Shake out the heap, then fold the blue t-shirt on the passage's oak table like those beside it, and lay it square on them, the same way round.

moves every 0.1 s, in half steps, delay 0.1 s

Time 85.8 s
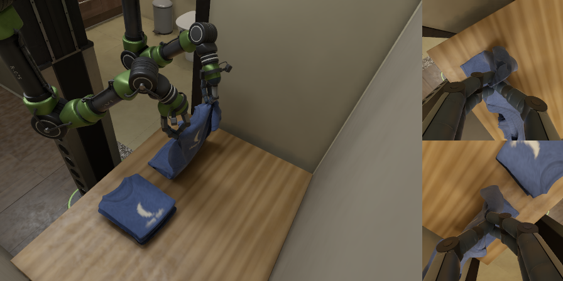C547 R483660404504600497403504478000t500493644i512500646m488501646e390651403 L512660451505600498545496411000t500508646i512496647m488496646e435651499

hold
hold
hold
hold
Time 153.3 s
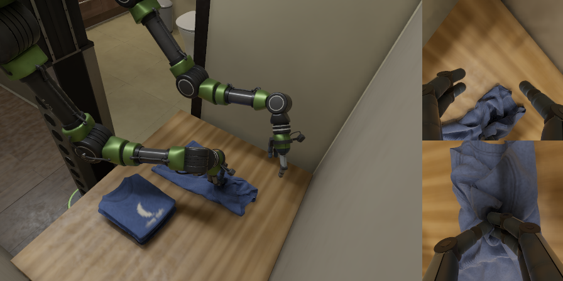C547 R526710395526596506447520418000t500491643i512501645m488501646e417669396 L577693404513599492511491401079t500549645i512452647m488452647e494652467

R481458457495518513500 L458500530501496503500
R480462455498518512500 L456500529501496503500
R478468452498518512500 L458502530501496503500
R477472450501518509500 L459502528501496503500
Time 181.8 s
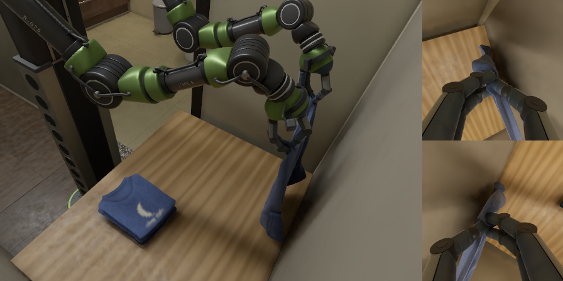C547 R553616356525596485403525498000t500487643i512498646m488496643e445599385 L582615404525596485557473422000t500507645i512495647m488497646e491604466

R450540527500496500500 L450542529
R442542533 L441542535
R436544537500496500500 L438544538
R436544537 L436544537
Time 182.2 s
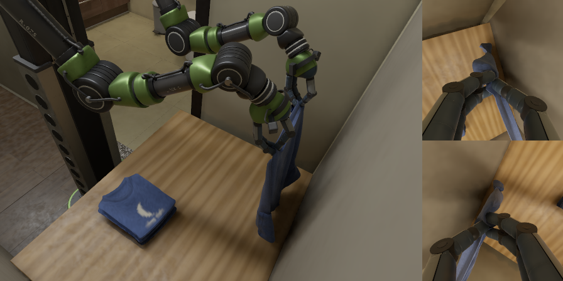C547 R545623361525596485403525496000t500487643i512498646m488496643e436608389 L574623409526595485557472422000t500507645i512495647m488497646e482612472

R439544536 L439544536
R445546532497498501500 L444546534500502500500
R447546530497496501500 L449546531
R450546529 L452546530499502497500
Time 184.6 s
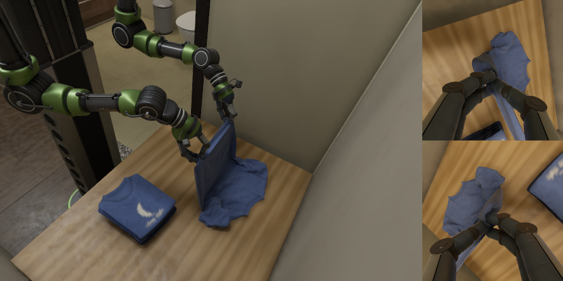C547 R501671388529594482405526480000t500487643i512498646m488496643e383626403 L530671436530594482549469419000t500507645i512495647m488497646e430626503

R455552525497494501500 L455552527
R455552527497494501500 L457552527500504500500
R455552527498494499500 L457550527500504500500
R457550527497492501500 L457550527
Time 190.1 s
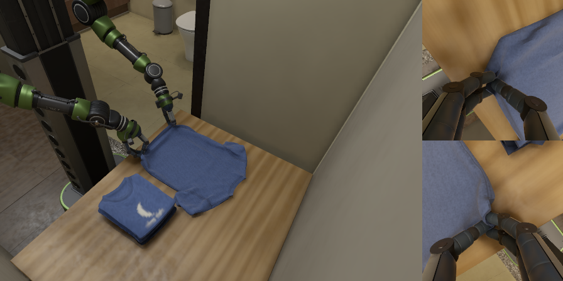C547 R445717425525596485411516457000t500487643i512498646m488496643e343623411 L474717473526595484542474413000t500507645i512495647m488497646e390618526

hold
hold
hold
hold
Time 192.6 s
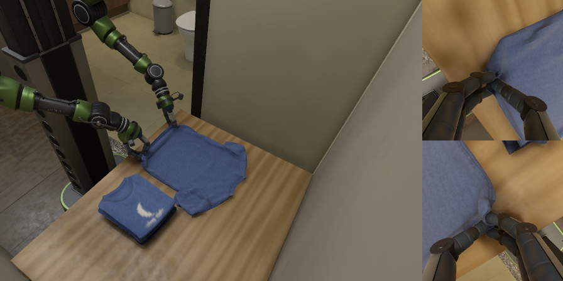C547 R444718425525596485411516457000t500487643i512498646m488496643e343623409 L474718474526595485542475413000t500507645i512495647m488497646e388618525

R492504506 L492504510
R492504506 L494504511
R492504506 L492504510
hold
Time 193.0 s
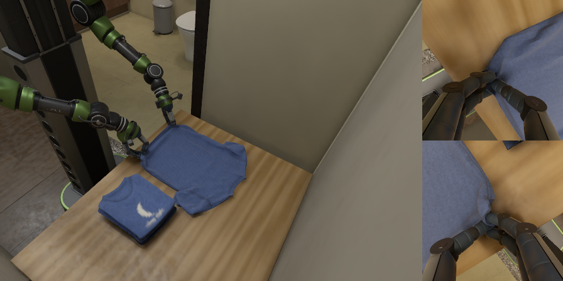C547 R443718426525596485411516457000t500487643i512498646m488496643e342623409 L472719475526595485542475413000t500507645i512495647m488497646e387617524

hold
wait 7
Rt500513494i500488493m500495497 Lt500481490i500514493m500513493
Rt500505498i500500498m500506501 Lt500493495i500503497m500502497
Rt500492501i500519501m500521503 Lt500511500i500487500m500485500
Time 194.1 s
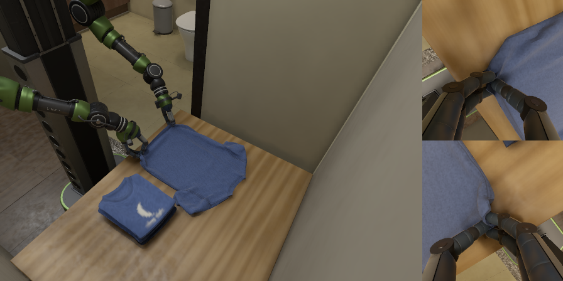C547 R443719427525596485411516457000t500487643i512499646m488497643e342623408 L472719476526595485542475413000t500507645i512495647m488496646e387617524

Rt500484502i500524501m500526504 Lt500522500i500478500m500480500
Rt500483503i500526501m500527503 Lt500523502i500478501m500477501
R499500502t500490501i500516500m500516501 Lt500513501i500487501m500486501
Rt500497500i500508500 Li500495500
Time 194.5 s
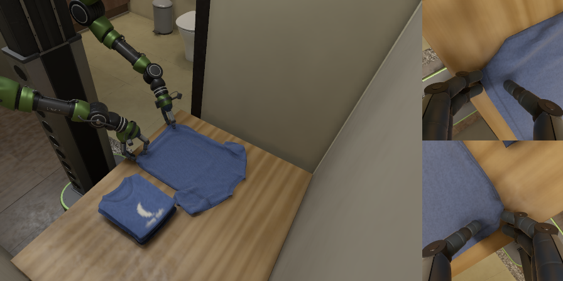C547 R443719427525596485411516457034t500472646i512523647m488523647e342623408 L472719476526595485542475413035t500527646i512475647m488476646e387617524

hold
hold
R500500500500500500500
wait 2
R497484503499496502500 L497484503502506501500
R494468504500490506500 L494468504504510501500
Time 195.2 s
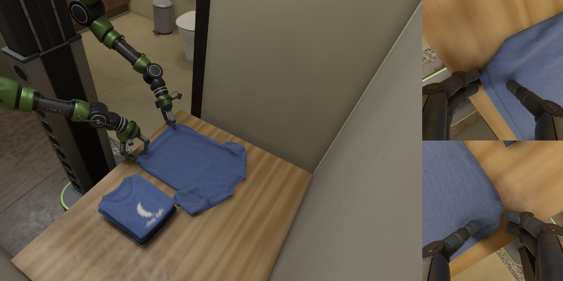C547 R443719427525596485411516457040t500471645i512528646m488528647e342623408 L472719476526595485542475413039t500529646i512472647m488472647e387617524

R494454504501486509500 L493454508506514502500
R494450504501484509500 L491450507508516503500
R496448505501484509500 L490450509507516505500
R494452504501484509500 L490452509507516505500
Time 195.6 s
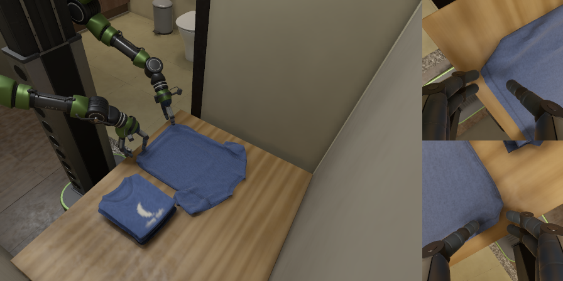C547 R442711427521597487415512449040t500471645i512528646m488528647e339622409 L471711477523596486534478409039t500529646i512472647m488472647e382615523

R497466503 L493466508
R499480504 L496482505504506501500
R499492502501498503500
L500498500
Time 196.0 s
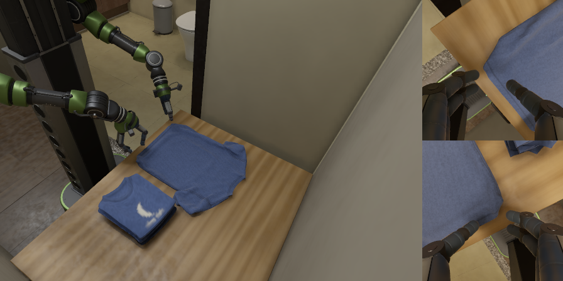C547 R441706428519597488417510445040t500471645i512528646m488528647e337621409 L470707478521597487530481407039t500529646i512472647m488472647e380614522

hold
hold
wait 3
R503500499
hold
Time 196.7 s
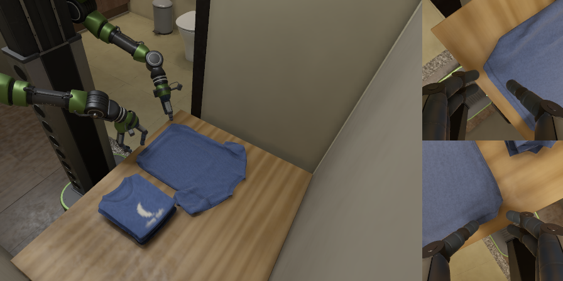C547 R441706428519598489417509445040t500471645i512528646m488528647e338621409 L470706478521597487530481407039t500529646i512472647m488472647e380614522

hold
hold
hold
R518470489504502501500 L499484497503504499500
R539440478508504503500 L498466495503508499500
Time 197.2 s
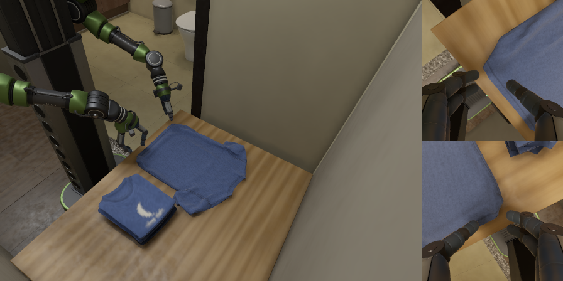C547 R441706428518598489417509445040t500471645i512528646m488528647e338621409 L470706478521597487530481407039t500529646i512472647m488472647e380614522

R559416472512504502500 L496454494505512498500
R565412472511504504500 L496450494505514498500
R568414475513504505500 L494450494506516496500
R572416476513504505500 L496448492506516496500
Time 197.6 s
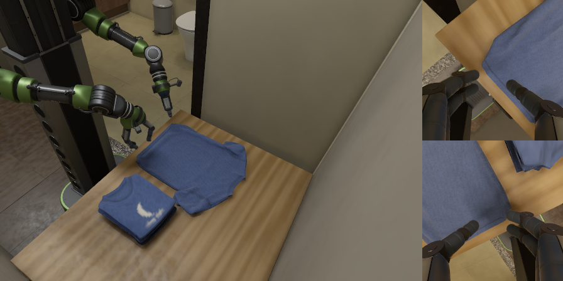C547 R452692423516599495415512448040t500471645i512528646m488528647e343623414 L469698477522597489523484404039t500529646i512472647m488472647e378613525

R572420481513504505500 L496450492506514496500
R573424485511506504500 L494450492505514498500
R572428489511506506500 L494450494505514498500
R573432491511506506500 L494448494505514498500
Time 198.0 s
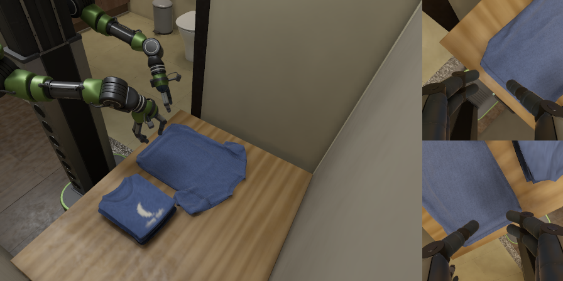C547 R462681421514599501414513451040t500471645i512528646m488528647e351625416 L469691476523597490515486402039t500529646i512472647m488472647e377612527

R576434495508506507500 L496448494506514496500
R580438500507506509500 L496448494506514496500
R583438505507508511500 L494448492506514496500
R586440509507508511500 L494448492505514498500
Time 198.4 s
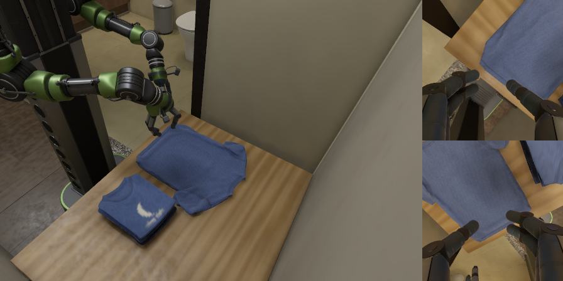C547 R475670420510599506412512455040t500471645i512528646m488528647e366626415 L468683475525596491507489401039t500529646i512472647m488472647e376610530

R588442514507508509500 L494450494505516498500
R592442517507508509500 L494450494505516498500
R594444522507508509500 L494450494508514496500
R595446524507506509500 L494448492508514496500
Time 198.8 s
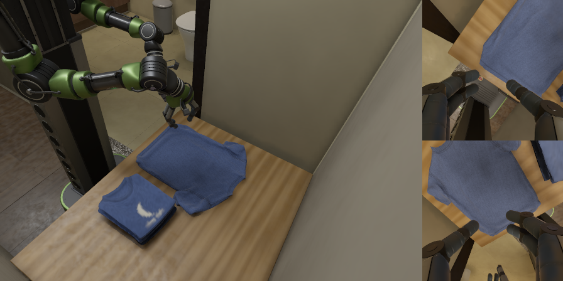C547 R489661422505599510409508459040t500471645i512528646m488528647e384625414 L467674474526596492498492400039t500529646i512472647m488472647e376610532

R598450530507506509500 L494448494506514496500
R601452533507506509500 L494448494506514496500
R602456535507508509500 L494448494505514498500
R603456540507508509500 L494448494505514498500
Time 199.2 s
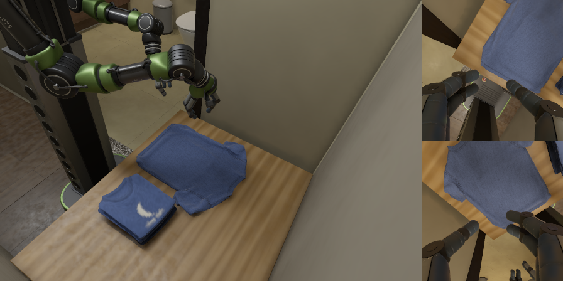C547 R508653428499599514407504464040t500471645i512528646m488528647e408617414 L466665472527596493489496401039t500529646i512472647m488472647e378610535

R605460545507508509500 L494448494505514498500
R601464545506506508500 L494452494506514496500
R571474533504506506500 L493464495
R538484519 L495480496503506499500
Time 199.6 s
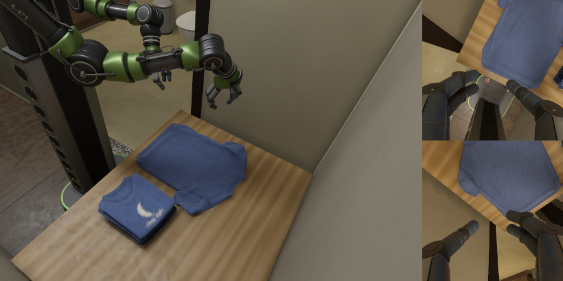C547 R523648434494598518406500467040t500471645i512528646m488528647e422608416 L466658471529596494482499402039t500529646i512472647m488472647e379610536

hold
R500496500501500498500
hold
hold
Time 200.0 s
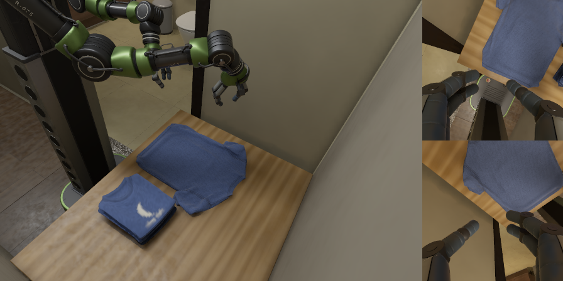C547 R526646436494598519405500468040t500471645i512528646m488528647e427604417 L466656471529596494481500402039t500529646i512472647m488472647e380611537

hold
B501501500
B506508500
B514520501
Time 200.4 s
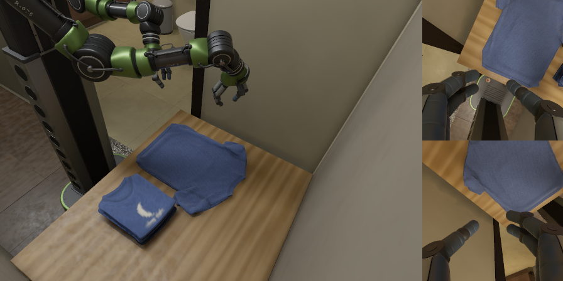C547 R527646436494598519405500468040t500471645i512528646m488528647e428604417 L466656471529596494481500402039t500529646i512472647m488472647e380611537

B522532501
B526537501
B524533501
L505502504 B517523501
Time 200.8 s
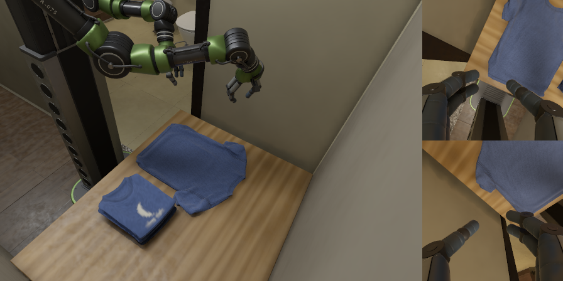C547 R541646443494598519405500468040t500471645i512528646m488528647e441604423 L481656478529596494481500402039t500529646i512472647m488472647e393611542

hold
hold
hold
hold
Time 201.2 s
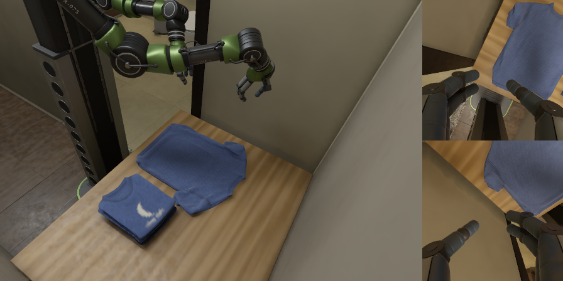C547 R545646444494598519405501467040t500471645i512528646m488528647e446605425 L485656480529596494481500402039t500529646i512472647m488472647e400610547

hold
hold
hold
hold
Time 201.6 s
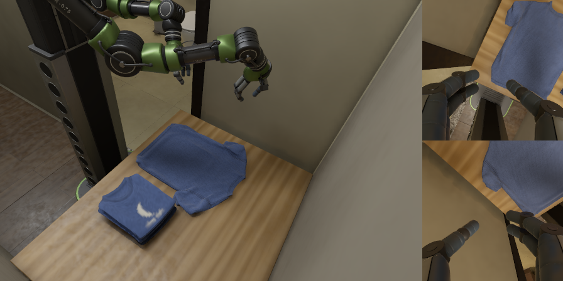C547 R546646445494598519405500467040t500471645i512528646m488528647e447604426 L485657480529596494481500402039t500529646i512472647m488472647e399611545

hold
hold
hold
hold
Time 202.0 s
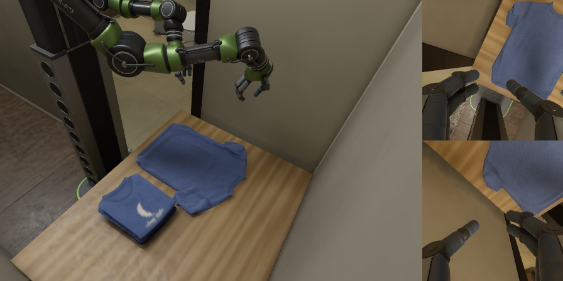C547 R546646445494598519405500467040t500471645i512528646m488528647e447605426 L485656480529596494481500402039t500529646i512472647m488472647e399611546

hold
R502502501 L502502501
R498506499e500508500 L497506501e500508500
R496516501e498520499 L496516501e500518500
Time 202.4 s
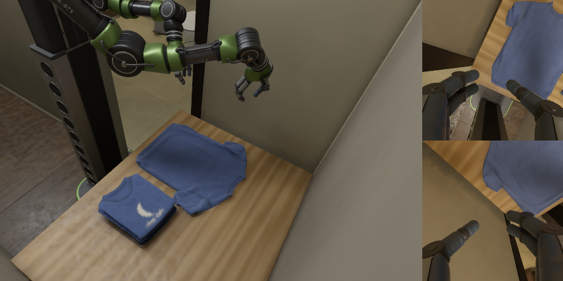C547 R546647445494598519405500467040t500471645i512528646m488528647e447604426 L486657480528596494481500402039t500529646i512472647m488472647e399611545

R494530500e500534500 L494530500e500534500
R494544500e500546500 L496544499e502546501
R496556499e500552500 L496558499e502552501
R498566499e500554500 L498566499e500554500
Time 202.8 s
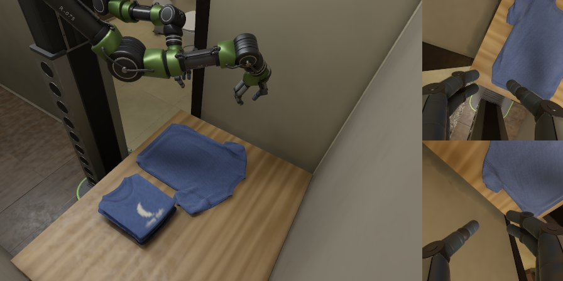C547 R546653445494598519405500467040t500471645i512528646m488528647e447611426 L485663480529596494481500402039t500529646i512472647m488472647e399617545

R498562499e500554500 L498564499e500554500
R498558499e500554500 L498558499e500554500
R496550499e500554500 L496552499e500554500
R496550499e500554500 L496552501e500554500
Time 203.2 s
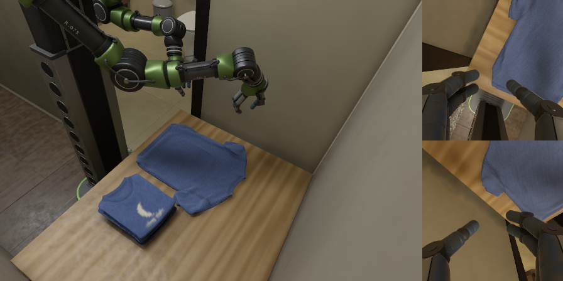C547 R546663445494598519405500467040t500471645i512528646m488528647e447618426 L486673480529596494481500402039t500529646i512472647m488472647e399624545

R496552499e500554500 L496552501e501556498
R498552499e502554501 L498552499e501556498
R498554499e502554501 L498552499e503556499
R498554499e500554500 L498554499e503556499
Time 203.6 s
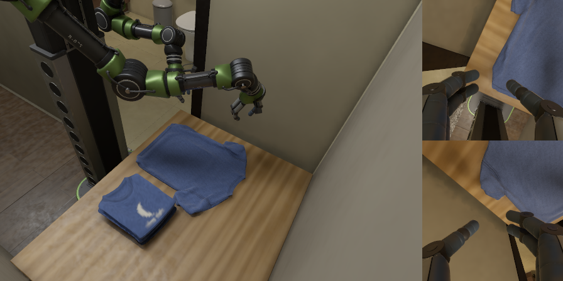C547 R546671445494598519405500467040t500471645i512528646m488528647e447627426 L485681480529596494481500402039t500529646i512472647m488472647e399633546

R498554499e500554500 L498554499e500556500
R496552501e500554500 L498554499e501556498
R496550501e500554500 L498552499e501556498
R497552501e500554500 L498552499e500556500
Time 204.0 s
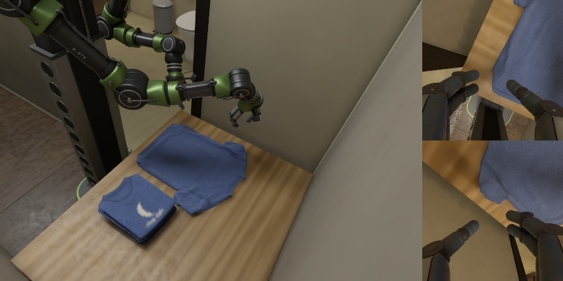C547 R546681445494598519405500467040t500471645i512528646m488528647e447638426 L486691480529596494481500402039t500529646i512472647m488472647e399644545

R498552499e502554501 L498552499e500556500
R498552499e502554501 L498554499e500556500
R498550499e500554500 L498552499e500556500
R498546499e502554501 L496546501e500556500
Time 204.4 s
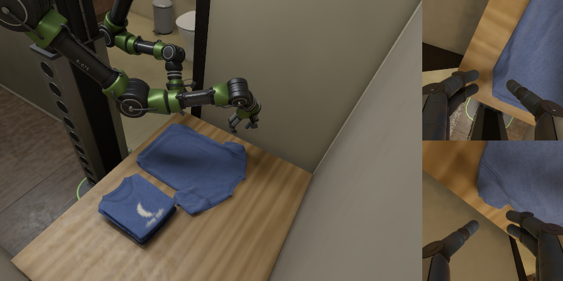C547 R546689445494598519405500467040t500471645i512528646m488528647e447644426 L486699480529596494481500402039t500529646i512472647m488472647e399651545

R498536499e503548499 L496536501e500552500
R498522499 L496522501e502536501
L498510499
hold
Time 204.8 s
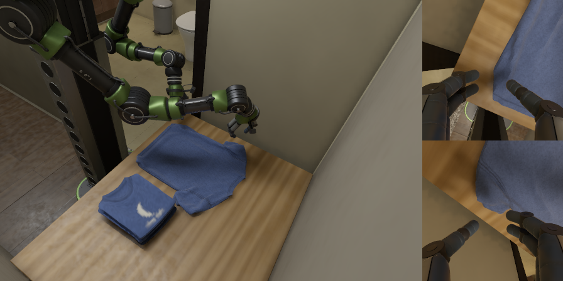C547 R546695445494598519405500467040t500471645i512528646m488528647e447653426 L485705480528596494481500402039t500529646i512472647m488472647e399659545

hold
R496500499
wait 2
R506514502500502500500 L496510499501496503500
R515528505500506500500 L495518496504492506500
R523540508498508499500 L493526495506488506500
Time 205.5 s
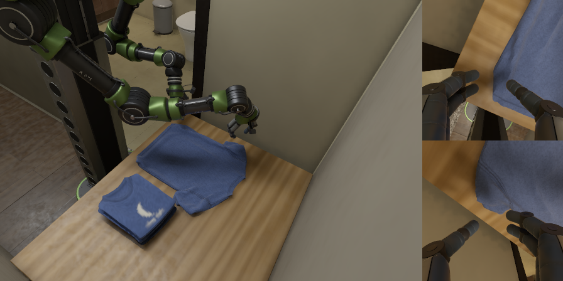C547 R546696445494598519405500468040t500471645i512528646m488528647e448653426 L485706480528596495482500402039t500529646i512472647m488472647e400660546

R525544507498510499500 L493528495508488507500
R523544508498510499500 L495530496508488507500
R519546507498510499500 L497528497506488508500
R513548505499508497500 L497530497506488508500
